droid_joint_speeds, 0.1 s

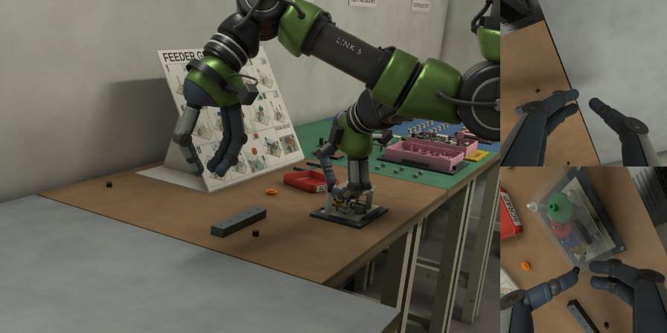R joints -62 -1 92 -54 -90 -91, 363 56 54, 22 -11 -97, -86 45 -24, 14, tips 0 -16 127, 12 15 131, -12 15 130. L joints 17 -5 117 -30 -84 -134, 429 382 149, 0 0 -100, 39 92 0, 15, tips 0 16 146, 12 -15 147, -12 -15 147. Torso joints 697. Base. Camera -87 1169 391, 48 -84 -25, -86 -51 9

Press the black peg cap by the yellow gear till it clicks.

[0.00, 0.00, 0.00, 0.00, 0.00, 0.00, 0.87, 0.000, -0.011, 0.012, 0.000, 0.000, 0.000, 0.000, 0.000, 0.000, 0.00, 0.00, 0.00, 0.00, 0.00, 0.00, 0.43, 0.000, 0.181, 0.003, 0.000, -0.190, 0.007, 0.000, -0.194, 0.003, 0.000, 0.000, 0.000, 0.00]
